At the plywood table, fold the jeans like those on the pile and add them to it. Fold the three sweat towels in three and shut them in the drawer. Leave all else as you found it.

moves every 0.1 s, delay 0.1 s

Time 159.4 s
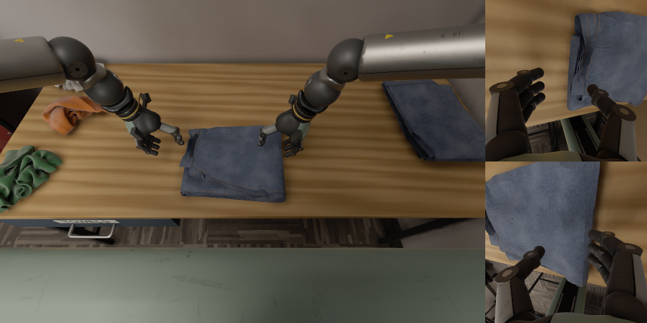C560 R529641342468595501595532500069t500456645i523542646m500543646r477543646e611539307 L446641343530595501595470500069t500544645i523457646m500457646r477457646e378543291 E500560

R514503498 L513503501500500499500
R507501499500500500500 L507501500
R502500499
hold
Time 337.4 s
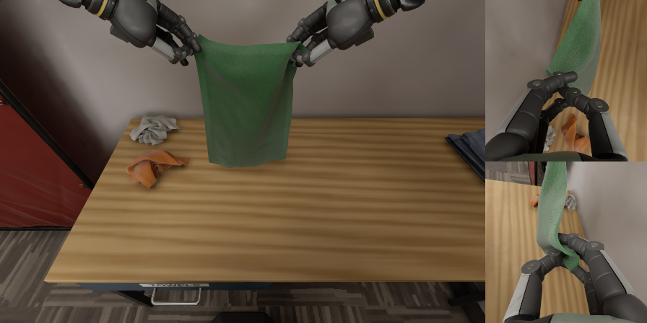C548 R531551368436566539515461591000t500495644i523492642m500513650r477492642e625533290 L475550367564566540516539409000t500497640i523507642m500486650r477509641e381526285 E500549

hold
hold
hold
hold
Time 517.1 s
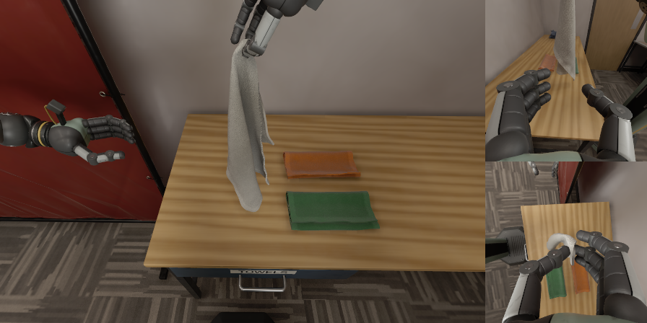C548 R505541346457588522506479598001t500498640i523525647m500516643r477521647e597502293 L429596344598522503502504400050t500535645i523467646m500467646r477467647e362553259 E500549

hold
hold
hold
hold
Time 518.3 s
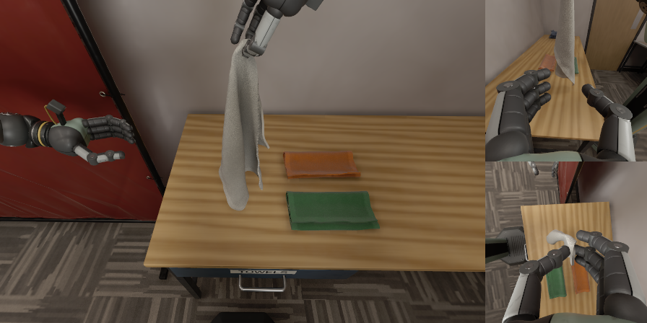C548 R505541346457588522506479598001t500498640i523525647m500516643r477521647e597502293 L429596344598522503502504400050t500535645i523467646m500467646r477467647e362553259 E500549

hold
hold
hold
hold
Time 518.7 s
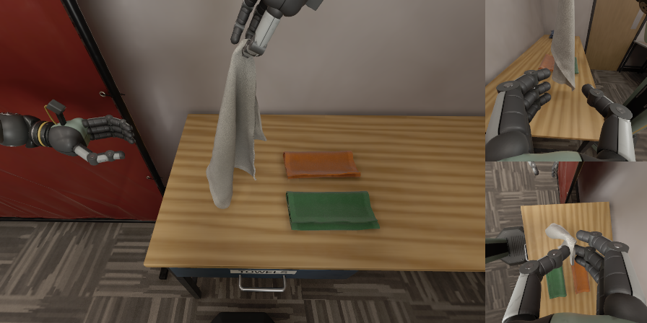C548 R505541346457588522506479598001t500498640i523525647m500516643r477521647e597502293 L429596344598522503502504400050t500535645i523467646m500467646r477467647e362553259 E500549

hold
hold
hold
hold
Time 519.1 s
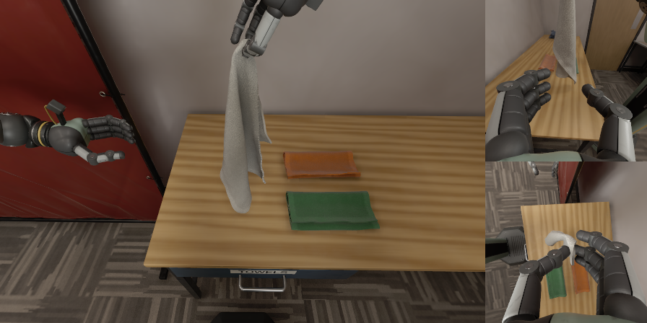C548 R505541346457588522506479598001t500498640i523525647m500516643r477521647e597502293 L429596344598522503502504400050t500535645i523467646m500467646r477467647e362553259 E500549

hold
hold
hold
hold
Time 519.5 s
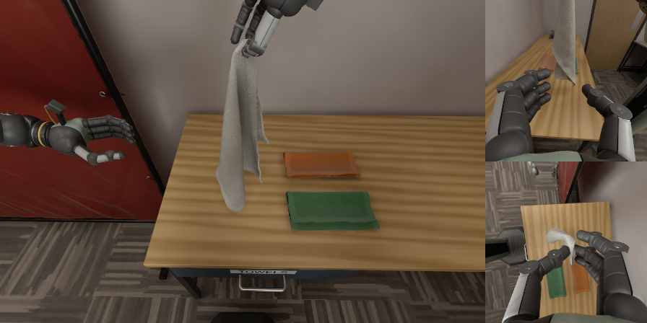C548 R505541346457588522506479598001t500498640i523525647m500516643r477521647e597502293 L429596344598522503502504400050t500535645i523467646m500467646r477467647e362553259 E500549

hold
R501499499500499500500
R501499499501496499500e498495497
R501499499503493498500e498491493 L502499499
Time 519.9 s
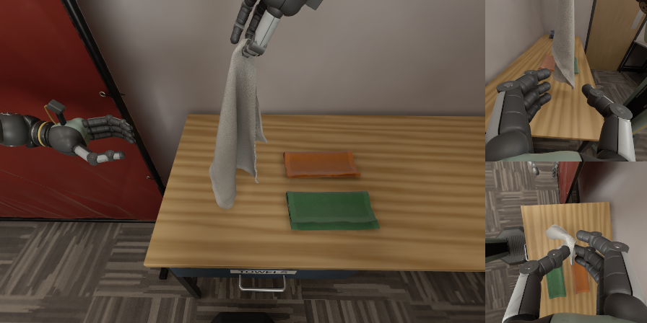C548 R505541346457588521504479598001t500498640i523525647m500516643r477521647e597502293 L429596344598522503502504400050t500535645i523467646m500467646r477467647e362553259 E500549

R501498498506489497500
R501497498507486496500 L502499498
R502497499507484495500 L503499499
R501498499507484495500
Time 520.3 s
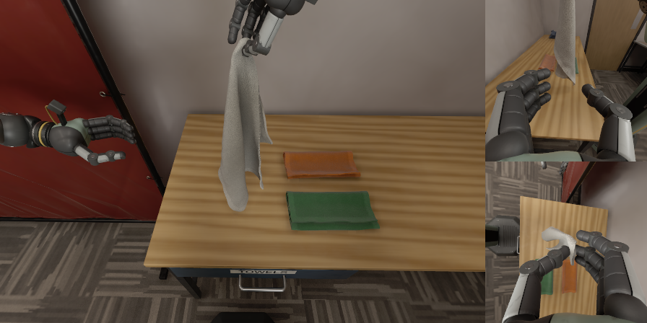C548 R505540346458588521486471594001t500498640i523525647m500516643r477521647e596499291 L429596344598522503502504400050t500535645i523467646m500467646r477467647e362554259 E500549

R501498498507484495500e494493496 L503499499
R501498498507484495500
R501497498507484495500 L502498498
R501497499507484495500 L503498499
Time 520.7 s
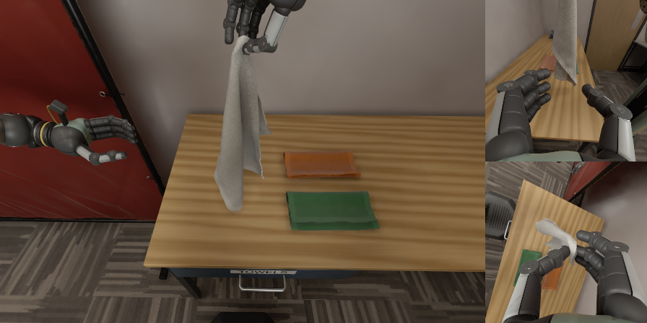C548 R505540346460589520460463584001t500498640i523525647m500516643r477521647e594496289 L430596344598522503502504400050t500535645i523467646m500467646r477467647e362554259 E500549

R501497499507484495500 L503499499
R502498499507484495500
R501498499507485495500 L502499499
R501498498507484495500e495493495 L503499499
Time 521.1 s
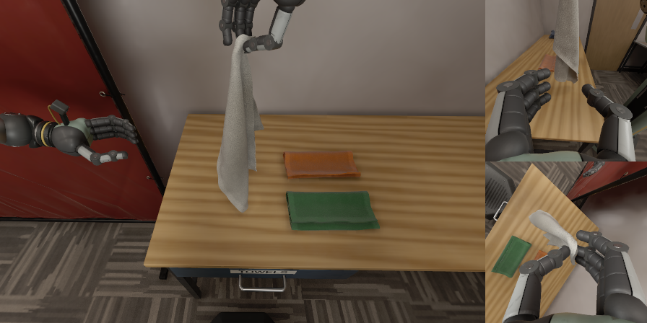C548 R505539346462590520439459567001t500498640i523525647m500516643r477521647e592493288 L431596345598522503502504400050t500535645i523467646m500467646r477467647e362554259 E500549

R501498498507484495500 L503499498
R501498498507484496500 L503499498
R502498499507484496500 L502499499499501500500
R502498499506484495500 L502499499
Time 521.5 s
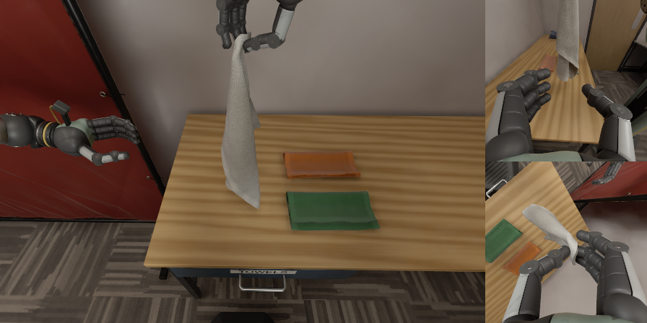C548 R505538346463591521422458545001t500498640i523525647m500516643r477521647e591491286 L431596344598522503502504400050t500535645i523467646m500467646r477467647e362554259 E500549

R501498499506484495500 L503499499500500500500
R500498498506484495500 L503499499
R501497498506483495500 L502499498500500499500
R502498499506484496500 L502499498
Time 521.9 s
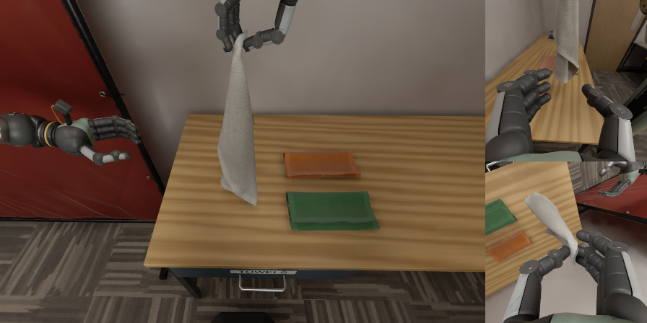C548 R505538346466592521410462520001t500498640i523525647m500516643r477521647e589489284 L432596345598521502502503400050t500535645i523467646m500467646r477467647e362554259 E500549

R502499499506484496500 L503499499
R501498498506484495500
R501498498506484495500 L503499499
R501498499506484496500 L502499499500500499500
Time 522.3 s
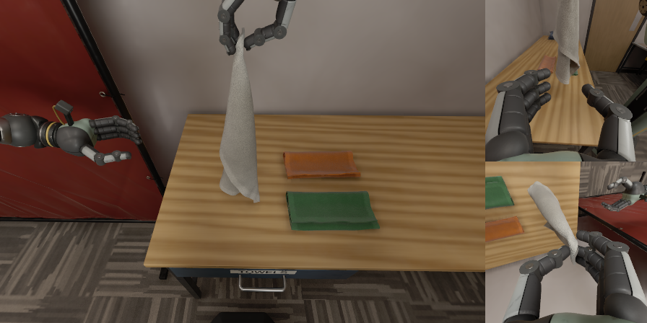C548 R505537346467592521406468493000t500498640i523525647m500516643r477521647e587487282 L433596344598521502502503400050t500535645i523467646m500467646r477467647e362554260 E500549

R501498499506484496500 L502499499
R502499499506483495500 L503499499
R502499498506483495500
R501498498506484496500 L503499498500500499500
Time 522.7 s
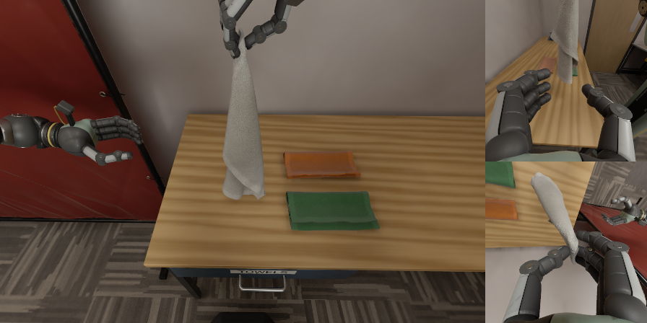C548 R505537346468593521409476467000t500498640i523525647m500516643r477521647e586485280 L433597345598520502502503400050t500535645i523467646m500467646r477467647e362555260 E500549

R501499498506484496500
R501499499506483495500 L502499499
R501499499505483495500 L503499499
R501499499505484496500e494495495 L503499499500500499500
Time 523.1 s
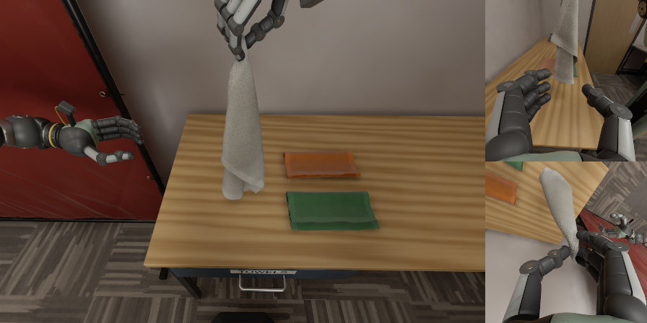C548 R505537346470593521419487443000t500498640i523525647m500516643r477521647e585484279 L434596345598519502502503400050t500535645i523467646m500467646r477467647e362555260 E500549

R501499498505484496500
R502499498505483496500 L503499498
R502499498505483496500 L503498498500501499500
R502499499506483496500 L503499499
